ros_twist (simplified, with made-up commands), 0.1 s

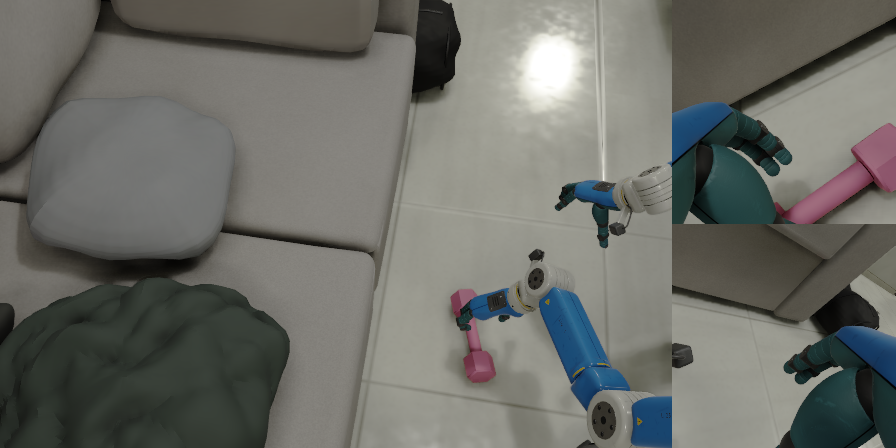R 591 -19 324, 0 0 -100, 100 0 0, 96, tips 15 -12 123, 21 106 124, 4 106 125. L 613 179 110, 9 -15 -98, -50 -86 9, 60, tips 15 -10 125, 21 -85 126, 4 -84 125. Base. Camera 69 933 1577, 51 -35 -79, -57 -82 -1

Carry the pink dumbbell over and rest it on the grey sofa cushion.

right_twist: {linear: {x: 0.000, y: 0.000, z: 0.000}, angular: {x: 0.00, y: 0.00, z: 0.00}}
right_gripper: {position: 0.096}
right_thumb: {thumb_x: 0.000, thumb_y: 0.000, thumb_z: 0.000}
right_index: {index_x: 0.000, index_y: 0.000, index_z: 0.000}
right_middle: {middle_x: 0.000, middle_y: 0.000, middle_z: 0.000}
left_twist: {linear: {x: 0.023, y: 0.009, z: -0.054}, angular: {x: 0.00, y: 0.00, z: 0.00}}
left_gripper: {position: 0.055}
left_thumb: {thumb_x: -0.001, thumb_y: -0.044, thumb_z: 0.000}
left_index: {index_x: 0.001, index_y: 0.044, index_z: 0.008}
left_middle: {middle_x: 0.000, middle_y: 0.049, middle_z: -0.001}
cmd_vel: {linear: {x: 0.000, y: 0.000}, angular: {z: 0.00}}
